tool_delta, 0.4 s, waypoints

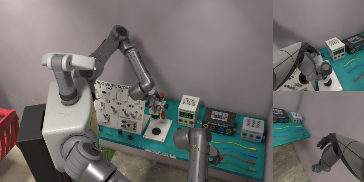R 240 1053 781, 0 100 0, 99 0 15, 69, tips 12 8 134, 26 94 136, 7 94 135, -11 44 71. L 49 1118 1251, 29 96 -4, -32 6 -94, 64, tips 12 -11 134, 26 -90 136, 8 -91 136, -12 -47 60. Base. Camera 1362, -4 62 78, 100 7 0

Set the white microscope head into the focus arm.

R500500500500500500501t500500500i500500500m500500500r500500500 L500501502501500500485t502445483i496532493m498532490r500501500 B500500500
